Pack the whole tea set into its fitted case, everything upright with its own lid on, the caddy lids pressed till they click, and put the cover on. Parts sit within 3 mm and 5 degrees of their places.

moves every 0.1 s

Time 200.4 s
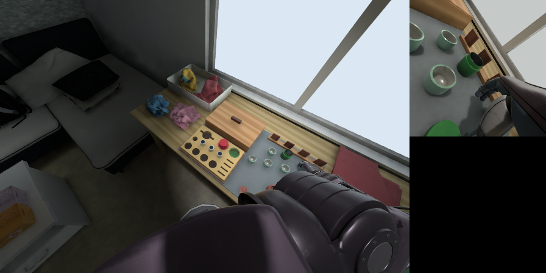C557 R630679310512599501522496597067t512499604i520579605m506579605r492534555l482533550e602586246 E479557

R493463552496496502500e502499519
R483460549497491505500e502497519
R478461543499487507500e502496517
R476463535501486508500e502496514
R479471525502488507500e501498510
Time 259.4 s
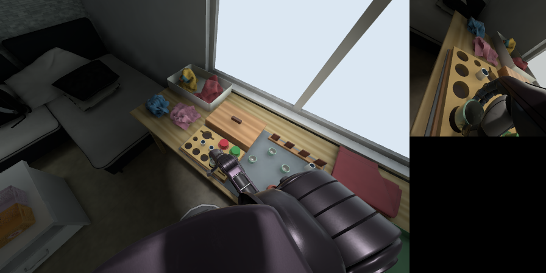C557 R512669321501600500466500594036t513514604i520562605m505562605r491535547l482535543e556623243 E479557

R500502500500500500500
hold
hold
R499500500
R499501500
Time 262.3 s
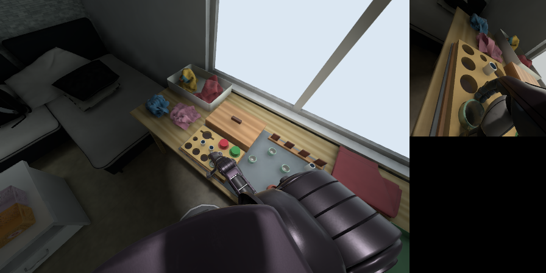C557 R512677322500600500466500594059t513504605i520574605m506575605r492534551l482533547e555624244 E479557

Rl500500503
Rr500500502l501500501
Rr500500502l501500501
R499499500l501500501
R499495500l500500501
R500489500r500500501l500500501
R506481500
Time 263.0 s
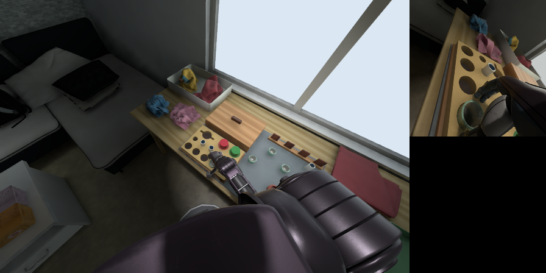C557 R512675322500600500466500594059t513504605i520574605m505575605r492534555l482533550e555624244 E479557

R514475499500501500500
R528476498500503500500
R542484497500504500500
R552492497500505500500
R555498497500506500500
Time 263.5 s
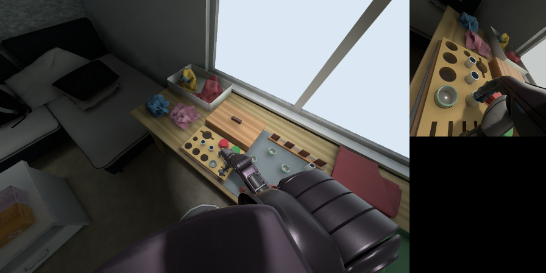C557 R527666321500600500471500596059t513504605i520574605m505575605r492534555l482533550e567619240 E479557

R556500496500506500500
R556501496499506500500
R556501497500506500500
R557502497500506500500
R557502497500506499500
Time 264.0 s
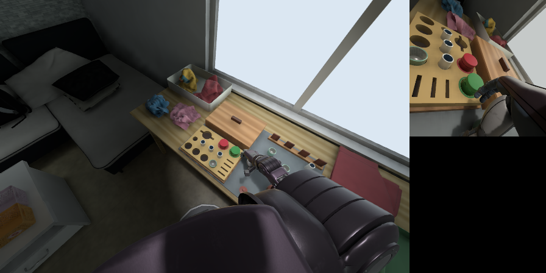C557 R556667319499600500481500598059t513504605i520574605m505575605r492534555l482533550e583607235 E479557

R556501497500506499500
R556501497500506499500
R556502496500506500500
R556502497500506500500
R556503497500506499500
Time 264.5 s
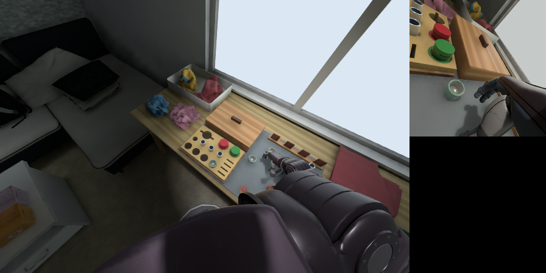C557 R584667317499600500491500600059t513504605i520574605m505575605r492534555l482533550e596594235 E479557

R555504497500505499500
R554506497500505500500
R547510497500505500500
R536515498500504499500
R522516499500503499500
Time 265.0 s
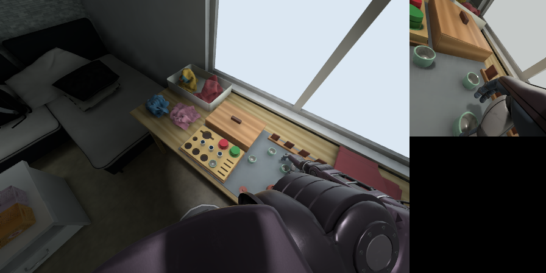C557 R608672315499600500499500600059t513504605i520574605m505575605r492534555l482533550e606579247 E479557

R510514500
R502509500
R499504500
hold
hold
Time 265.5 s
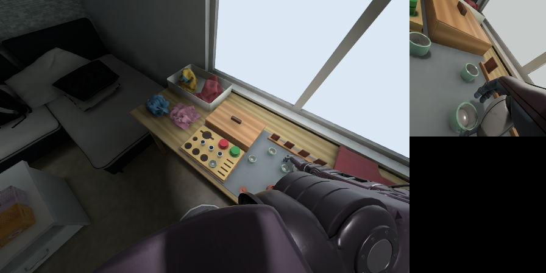C557 R611676315500600500501500600059t513504605i520574605m505575605r492534555l482533550e607578254 E479557

hold
hold
R497499500
hold
hold
R497499499
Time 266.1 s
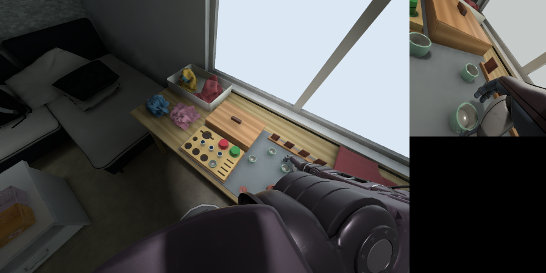C557 R611676315500600500500500600059t513504605i520574605m505575605r492534555l482533550e607578253 E479557

R497501500
R496503500499500499500
R496505500
R497506500
R498505500
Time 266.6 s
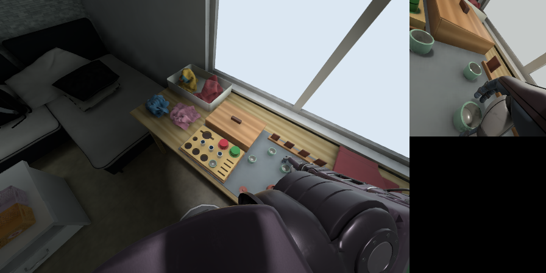C557 R611678315500600499500501600059t513504605i520574605m505575605r492534555l482533550e605581252 E479557

R498505501
R498505500
R499505500
hold
hold
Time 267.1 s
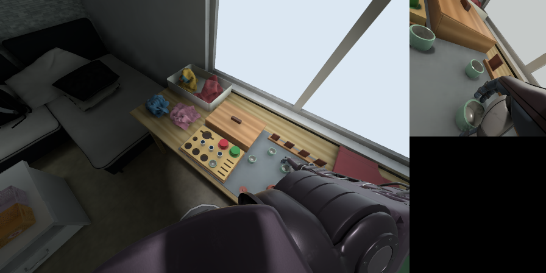C557 R611681315500600499500501600059t513504605i520574605m505575605r492534555l482533550e605582256 E479557

hold
Rt500501500i500498500m500498500
Rt500504500i500496500m500495500
Ri500496500
Rt500504500i500495500m500495500
Rt500504500i500495500m500495500
Rt500504500i500495500m500495500
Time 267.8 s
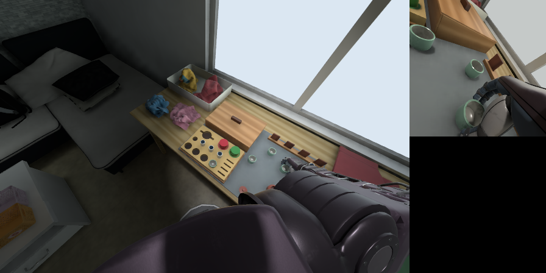C557 R611681315500600499500501600047t513509605i520568606m505568605r492534555l482533550e605582256 E479557

Ri500495500m500495500
Rt500504500i500495500m500495500
Rt500504500i500494500m500495500
Rt500504500i500494500m500495500
Rt500501500i500499500m500499500
Rt500508499i499497499m500497499r500500499l500500499
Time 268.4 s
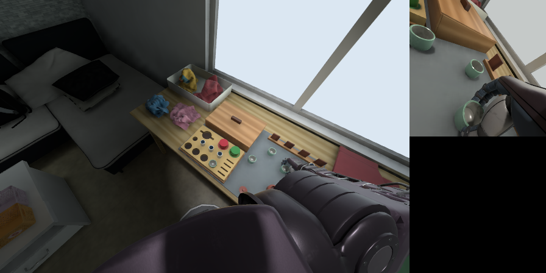C557 R611681315500600499500501600038t513511605i520561606m505562606r492534555l482533550e605582256 E479557

Rt501514498i499495499m500495498r500500497l500500498
Rt501517497i499493498m500493497l501500498
Rl501501498
R497495500t501516497i499491498m500491498r500500498l501501498
R494489500r500500498
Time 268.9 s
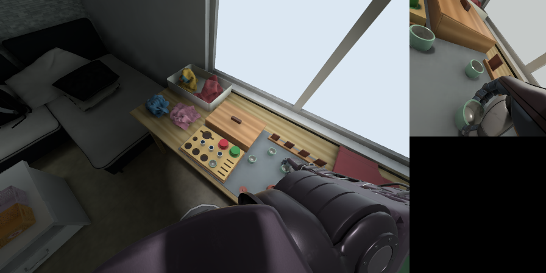C557 R611680315500600499500501600036t513513604i520561605m506562605r492534552l482534547e605582255 E479557

R482485501501499501500r500500498l500500498
R470482503501498501500
R458482505500498500500r500500498l500500498
R449484507500498499500
R443486509500498499500
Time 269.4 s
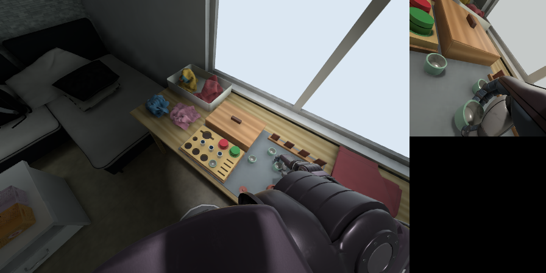C557 R595673317500600500498500600036t513513604i520561605m506561605r492534550l482534545e597593238 E479557

R442486509500497500500t501517497r500501498l500501498
R441487509500497500500e478523496
R441487509e479522501
R441488508500498500500e476523504
R441488508500497501500e474524506
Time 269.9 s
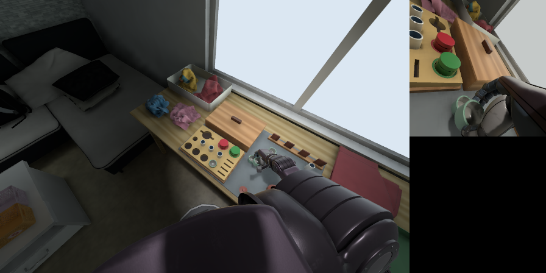C557 R567666321501600500494500600036t513513604i520561605m506561605r492534548l482535543e584606235 E479557

R440488508500497501500r500501499e472524509
R440488509500497500500
R441490509500497500500
R441494508500497500500
R440497508500497500500
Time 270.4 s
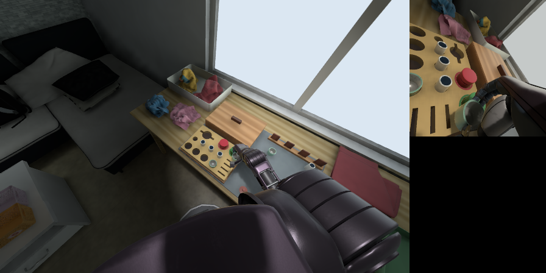C557 R538661325500600500489500599036t513513604i520561605m506561605r492535547l482535543e569618241 E479557

R440499508500497501500
R439502508500497501500
R440504508500497500500e467511523
R444509508500497500500e478506527
R451515507e484503527
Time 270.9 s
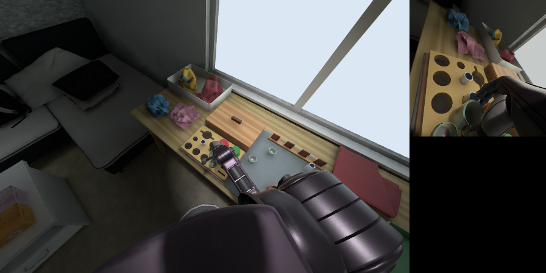C557 R509663330500600500484500599036t513513604i520561605m506561605r492535547l482535543e552625252 E479557

R464518505e491501523
R479517502500499500500e497500515
R492512500
hold
hold
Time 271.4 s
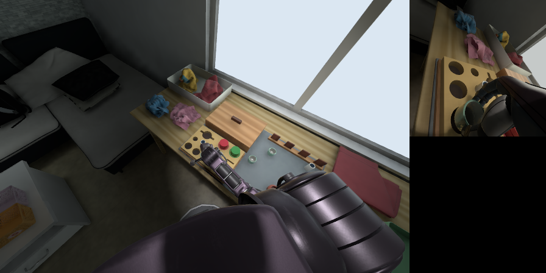C557 R499670331500600500483500599036t513513604i520561605m506561605r492535547l482535543e549625258 E479557

hold
R499500500
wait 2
R499501501500500498500
R498502502500500497500
R498504502
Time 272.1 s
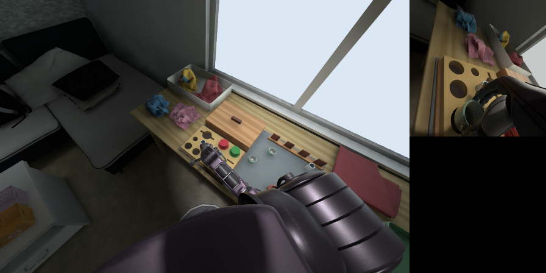C557 R499670331502600500483501599036t513513604i520561605m506561605r492535547l482535543e548625259 E479557

R499505501500500499500
R500506500
R499506499
R499506499
R499505500
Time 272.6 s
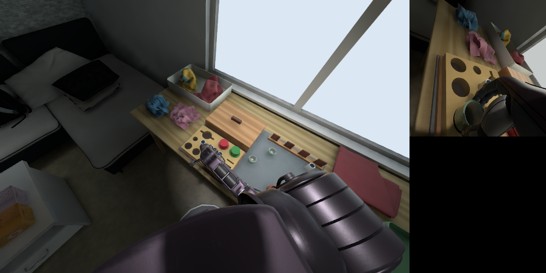C557 R499673332503600500483501599036t513513604i520561605m506561605r492535547l482535543e547625259 E479557

R499505500
R499505500
R499506499e503500503
R500506500e505499505
R500506500e504499504
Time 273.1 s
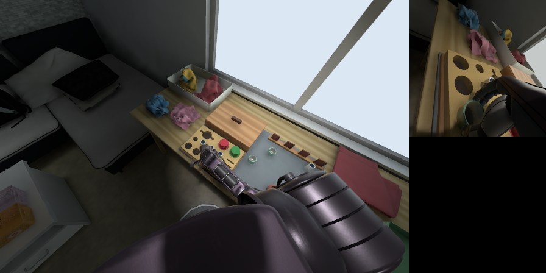C557 R499676332503600500483501599036t513513604i520561605m506561605r492535547l482535543e548625260 E479557

R499505500
hold
hold
hold
hold
R500500499
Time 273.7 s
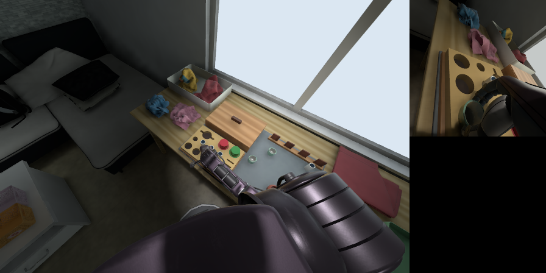C557 R499677332503600500483501599036t513513604i520561605m506561605r492535547l482535543e548625260 E479557

R501501499
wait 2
Rt500516497i499492499m499492497r499501500
Rt500508499i500496500m500496499
Rt500499500i500501500m500501500r500499500
R499501500t500498500i500502500m500502500r501499500
Rt500496500i500504500m500504500
Rt500489500i500513500m500514500r500500501l500500501
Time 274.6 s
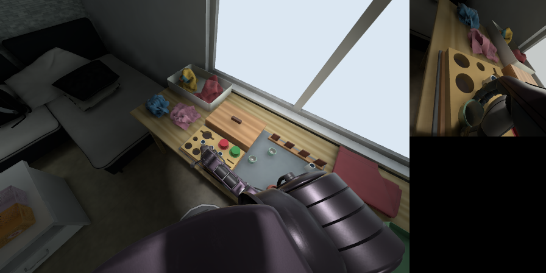C557 R499678332503600500483501599040t513510604i520562605m505563605r492535547l482535543e548625260 E479557

Rt500490500i499515500m500512500r500499503l500499503
Rt500495500i499515499r499499506l501498504
Rt500501500i499510499l501499505
Ri500502500m500502500l500500503
Ri500497500r500500502l500500502
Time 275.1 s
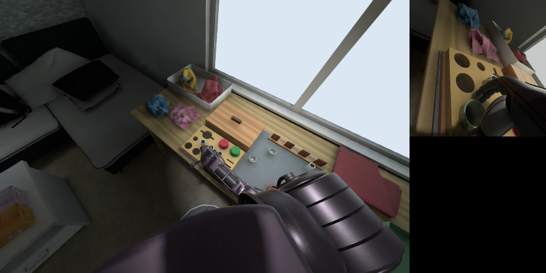C557 R499678332503600500483501599061t513503605i520580605m505574605r491534553l482533548e548625260 E479557

Ri500495501r500500502l500500501
R499499499i500496500l500500501
R499496499r500500502l500500501
R500490499500500502500r500500501
R507482500500501502500m500499500
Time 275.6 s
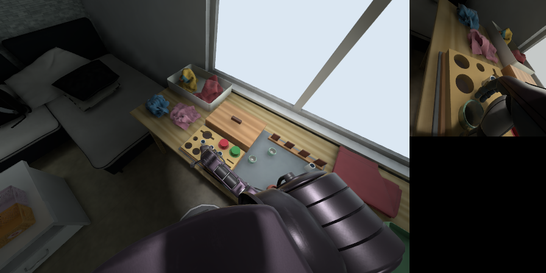C557 R499676331502600500483501599058t513504605i520574605m505576605r491534555l482533549e549625259 E479557

R517475500500502501500
R531476500500504500500
R544485498500507500500
R553493498500508500500
R556497498500508500500
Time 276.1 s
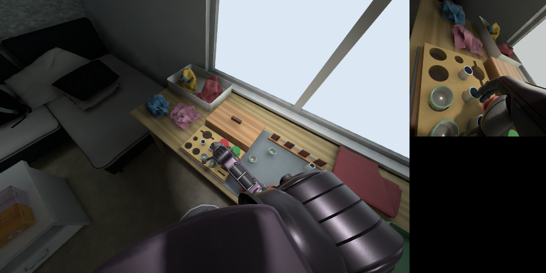C557 R516667331500600500491500600058t513504605i520574605m505575605r491534555l482533549e561622255 E479557

R557498499500509500500
R557499498500509500500
R557500498500509499500e534482488
R558500498500509499500
R556501499500508500500
